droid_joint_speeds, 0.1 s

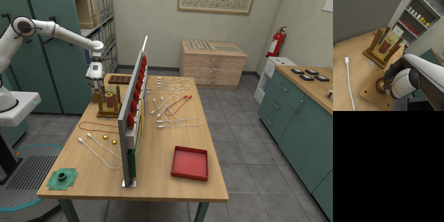R joints -35 37 83 -61 100 102, 596 222 66, 0 0 -100, 4 -100 0, 12, tips 21 49 176, 34 81 178, 9 83 178, -14 58 81, -31 59 73. Torso joints 470. Base. Camera 993 -990 753, 5 82 -57, 100 -2 6

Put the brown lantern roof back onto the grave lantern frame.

[0.03, -0.35, -0.06, -0.21, 0.33, -0.51, 1.00, 0.000, 0.030, -0.020, -0.001, -0.020, -0.010, -0.001, -0.010, -0.010, 0.006, 0.003, -0.014, -0.005, 0.010, -0.007, 0.000, 0.000, 0.000, 0.00]
